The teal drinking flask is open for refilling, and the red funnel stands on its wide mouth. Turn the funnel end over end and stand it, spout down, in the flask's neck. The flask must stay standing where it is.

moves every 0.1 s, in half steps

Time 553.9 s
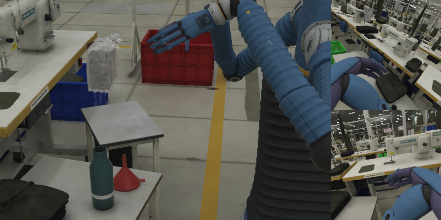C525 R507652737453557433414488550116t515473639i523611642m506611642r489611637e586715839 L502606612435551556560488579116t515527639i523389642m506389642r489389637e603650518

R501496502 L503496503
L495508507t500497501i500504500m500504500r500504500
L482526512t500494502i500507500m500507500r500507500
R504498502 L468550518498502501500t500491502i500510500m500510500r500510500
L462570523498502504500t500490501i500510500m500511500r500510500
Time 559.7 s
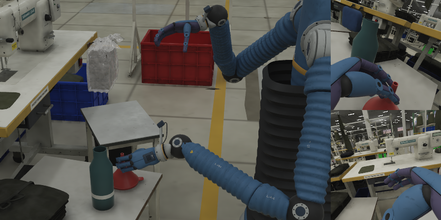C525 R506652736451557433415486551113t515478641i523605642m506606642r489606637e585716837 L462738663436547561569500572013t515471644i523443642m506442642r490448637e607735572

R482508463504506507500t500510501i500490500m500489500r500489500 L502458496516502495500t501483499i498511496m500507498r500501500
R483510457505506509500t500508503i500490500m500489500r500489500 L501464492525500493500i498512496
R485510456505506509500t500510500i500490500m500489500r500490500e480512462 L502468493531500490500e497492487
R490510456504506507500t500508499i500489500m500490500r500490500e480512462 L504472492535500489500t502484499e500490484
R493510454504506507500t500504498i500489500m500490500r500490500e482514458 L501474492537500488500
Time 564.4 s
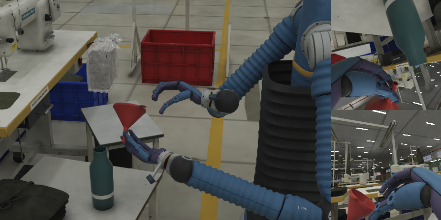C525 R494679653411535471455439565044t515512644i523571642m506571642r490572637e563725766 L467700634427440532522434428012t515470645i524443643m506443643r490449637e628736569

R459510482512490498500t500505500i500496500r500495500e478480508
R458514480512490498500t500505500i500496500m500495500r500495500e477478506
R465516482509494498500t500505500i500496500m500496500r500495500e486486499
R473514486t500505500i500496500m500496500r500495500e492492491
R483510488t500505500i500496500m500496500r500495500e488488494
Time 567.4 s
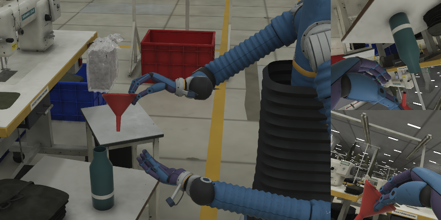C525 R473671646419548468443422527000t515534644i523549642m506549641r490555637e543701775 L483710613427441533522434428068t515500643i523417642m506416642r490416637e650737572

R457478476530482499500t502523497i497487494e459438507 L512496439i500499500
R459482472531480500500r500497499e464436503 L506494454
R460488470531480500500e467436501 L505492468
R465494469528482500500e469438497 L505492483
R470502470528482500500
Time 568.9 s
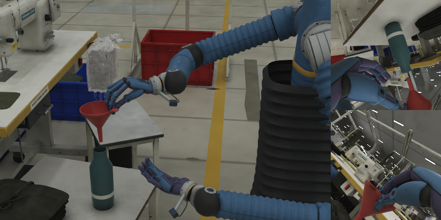C525 R457675633428563472442423476000t515534644i523549642m506549642r489554637e530677776 L485709602427440532522434428070t515501643i523416642m506416642r490416637e652735571

R501518502501500504500
R501542502502500509500
R501560502e515538496
R501564502501500504500e515536496
R503564500e516536495
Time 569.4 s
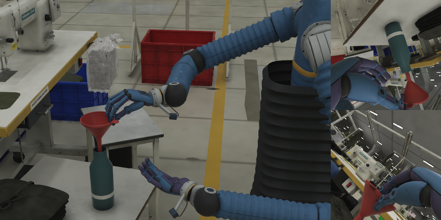C525 R457687633425561473445421475000t515534644i523549642m506549642r489554637e533684776 L485710602427440532522434428070t515501643i523416642m506416642r490416637e652736571

R503554500e516532495
R503540500e512524496
R501526502e509516495
R501516502e506510495
R501508502
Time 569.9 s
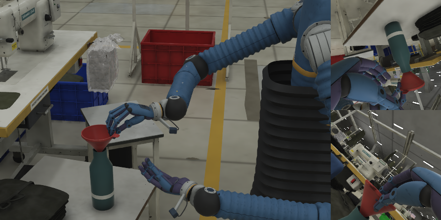C525 R457698633425560473445420474000t515534644i523549642m506549642r489554637e535689775 L485709602427440532522434428070t515501643i523416642m506416642r490416637e652735571

hold
hold
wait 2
Rt501517498i498490495m500496498
R501498502t500506500i499497499m500499500r500499500
Rt500499500i500501500m500501500r500501500
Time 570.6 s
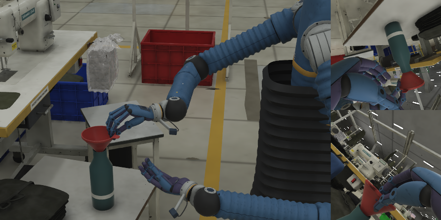C525 R457699633425560473445420475000t515534644i523549642m506549642r489555638e536690775 L485709602427440532522434428070t515501643i523416642m506416642r490416637e652735571

hold
Ri500501500r500501500
R504494502t500499500m500501500r500501500
R508490504t500497501i500503500m500503500r500504500
R512482506t500492501i500509500m500507500r500507499
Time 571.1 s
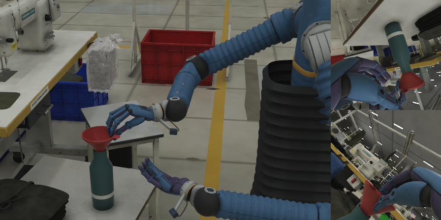C525 R457698633425560473445420474006t515531644i523551643m506551642r490557638e536690776 L485709601427440532522434428070t515501643i523416642m506416642r490416637e652735571

R522470508t500489500i500512499m500510500r500510500
R533460512t500488499i500511499m500511500r500510500e494490512
R548452518t500489499i500510500m500511500r500510500e494488518
R560446520t500489499i500510500m500511500r500510500e496490521
R571444524t500488499i500510500m500511500r500511500e499492521
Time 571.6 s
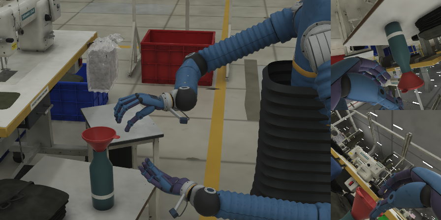C525 R467688637425560473445420475039t515515644i523569642m506568642r489573637e535687780 L485709602427440532522434428070t515501643i523416642m506416642r490416637e652736571

R576448526t500488499i500510500m500511500r500511500e499492521
R571456524t500488498i500511500m500511500r500511500e501496517
R560468520t500491498i500509500m500509500r500508500e501500514
R547476516t500495499r500503500e502502509
R536484512e501502504
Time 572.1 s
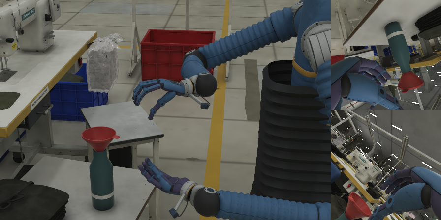C525 R484679642425560473445420475068t515501643i523583642m506584642r489587637e535686785 L485709602427440532522434428070t515501643i523416642m506416642r490416637e652736571

R519490508r500498500
R507494502r500498500
hold
hold
hold
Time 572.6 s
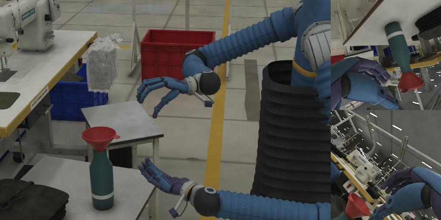C525 R487678643425560473445420475070t515500643i523584642m506584642r489585637e535686786 L485709602427440532522434428070t515501643i523416642m506416642r490416637e652736571

hold
hold
hold
hold
hold
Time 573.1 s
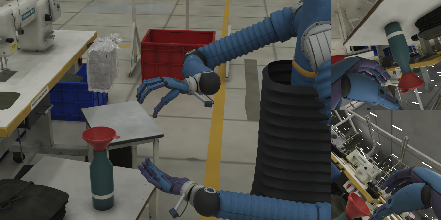C525 R487678643425560473445420475070t515500643i523584642m506584642r489585637e535686786 L485709602427440532522434428070t515501643i523416642m506416642r490416637e652736571

done
